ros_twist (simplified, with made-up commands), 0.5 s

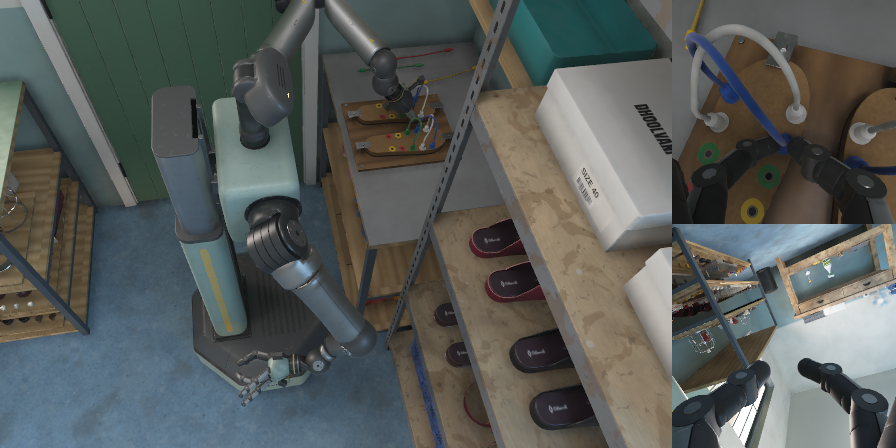R -78 -311 482, -99 9 -7, -11 -95 30, 22, tips 0 -21 145, 23 103 129, 0 19 147, -23 103 129. L 562 327 838, 53 24 -82, 25 -96 -11, 5, tips 0 12 144, 23 -94 136, 0 -11 146, -23 -94 136. Base. Camera 48 -843 2089, 13 52 -84, 98 -18 4

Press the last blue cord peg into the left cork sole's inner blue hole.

right_twist: {linear: {x: 0.000, y: 0.000, z: 0.000}, angular: {x: 0.00, y: 0.00, z: 0.00}}
right_gripper: {position: 0.022}
right_thumb: {thumb_x: 0.000, thumb_y: 0.000, thumb_z: 0.000}
right_index: {index_x: 0.000, index_y: 0.000, index_z: 0.000}
right_middle: {middle_x: 0.000, middle_y: 0.000, middle_z: 0.000}
right_ring: {ring_x: 0.000, ring_y: 0.000, ring_z: 0.000}
left_twist: {linear: {x: 0.001, y: 0.001, z: -0.001}, angular: {x: 0.00, y: 0.00, z: 0.00}}
left_gripper: {position: 0.000}
left_thumb: {thumb_x: 0.000, thumb_y: -0.005, thumb_z: -0.003}
left_index: {index_x: 0.000, index_y: -0.002, index_z: -0.003}
left_middle: {middle_x: 0.000, middle_y: 0.008, middle_z: -0.004}
left_ring: {ring_x: 0.000, ring_y: -0.001, ring_z: -0.001}
cmd_vel: {linear: {x: 0.000, y: 0.000}, angular: {z: 0.000}}
